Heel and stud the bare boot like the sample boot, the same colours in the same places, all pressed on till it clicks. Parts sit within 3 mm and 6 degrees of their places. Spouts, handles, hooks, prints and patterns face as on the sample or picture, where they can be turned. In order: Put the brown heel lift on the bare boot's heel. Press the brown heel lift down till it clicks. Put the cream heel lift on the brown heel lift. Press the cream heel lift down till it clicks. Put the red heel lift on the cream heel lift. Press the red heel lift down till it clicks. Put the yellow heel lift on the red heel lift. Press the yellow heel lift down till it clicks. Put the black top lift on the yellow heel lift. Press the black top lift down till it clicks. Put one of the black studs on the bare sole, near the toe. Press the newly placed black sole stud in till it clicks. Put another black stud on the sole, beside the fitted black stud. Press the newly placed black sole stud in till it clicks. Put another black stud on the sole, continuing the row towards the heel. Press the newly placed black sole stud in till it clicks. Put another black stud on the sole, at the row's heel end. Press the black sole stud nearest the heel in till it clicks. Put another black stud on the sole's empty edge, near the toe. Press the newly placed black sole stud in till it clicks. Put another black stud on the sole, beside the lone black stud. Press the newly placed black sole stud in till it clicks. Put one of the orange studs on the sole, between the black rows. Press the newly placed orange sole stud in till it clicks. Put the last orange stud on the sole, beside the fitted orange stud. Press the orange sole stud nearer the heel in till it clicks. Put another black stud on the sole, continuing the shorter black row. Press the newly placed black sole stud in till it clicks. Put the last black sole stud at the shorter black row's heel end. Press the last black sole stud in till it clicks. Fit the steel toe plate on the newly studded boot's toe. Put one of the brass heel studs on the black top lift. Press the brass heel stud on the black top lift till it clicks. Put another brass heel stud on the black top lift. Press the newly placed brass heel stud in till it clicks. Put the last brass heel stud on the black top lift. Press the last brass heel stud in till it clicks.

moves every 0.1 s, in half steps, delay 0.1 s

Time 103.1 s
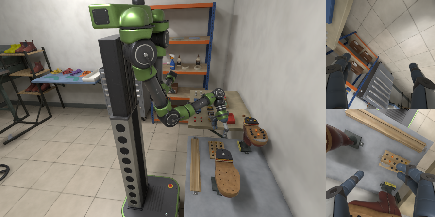C528 R585665480500600499459501591065t500457643i512538640m488540642e503617456 L506668632506588547421533449126t500575645i512426647m488426647e486622534

R524562611502458499500t500511488i500489493m500490490
R523558600502460499500t500511493i500490497m500490495
R520554588502464499500t500510497i500489499m500491498
R516548570502470499500t500511500i500495500m500488500
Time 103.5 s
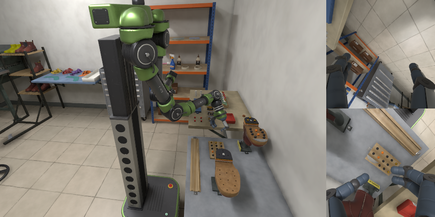C528 R589675498499600499438500579038t500471630i512525631m488527631e509612464 L506668632506588547421533449126t500575645i512426647m488426647e486622534

R510544553502476499500t500505500i500495500m500495500
R506536531502482499500t500505500i500496500m500495500
R502530514502488499500t500502499i500498499m500499499
Rt500509495i500494497m500494497
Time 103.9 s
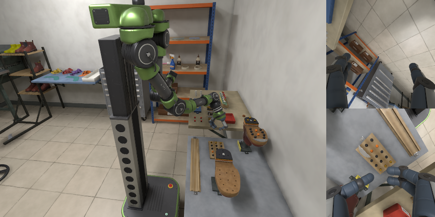C528 R591683507499600499428500569023t500479630i512519631m488519631e512610469 L506668632506588547421533449126t500575645i512426647m488426647e486622534

R497508499501496497500t500503498i500498499m500498499
Rt500508496i500494498m500494498
Rt500500501i500500501m500500501
Rt500505499i500496499m500496499
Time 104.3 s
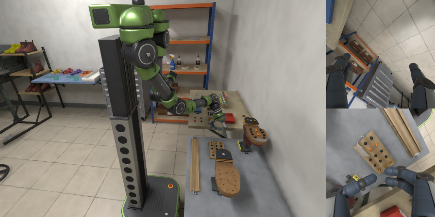C528 R592685508500600500426500568012t500485626i512514629m488515629e511610468 L506668632506588547421533449126t500575645i512426647m488426647e486622534

Rt500496504i500503502m500502502
hold
Rt500496503i500503502
R498498496
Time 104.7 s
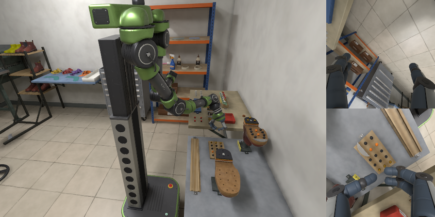C528 R592684507500600500426501568016t500483630i512516631m488516631e511610468 L506668632506588547421533449126t500575645i512426647m488426647e486622534

Rm500501500
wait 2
R496500497
R496506497e503508501 L497506499e500508500
R497520499e503520501 L497520499e500522500
R497538499e503536501 L497538499e500538500
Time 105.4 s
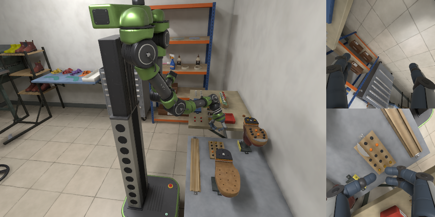C528 R591686507500600500426500568017t500483630i512516631m488516630e511611468 L506670632506588547421533449126t500575645i512426647m488426647e486623534

R499554498e504546503 L499554498e500548500
R499564498e504550503 L499564498e500552500
R499560498e504552503 L499560498e500554500
R497554499e503552501 L496554497e500554500
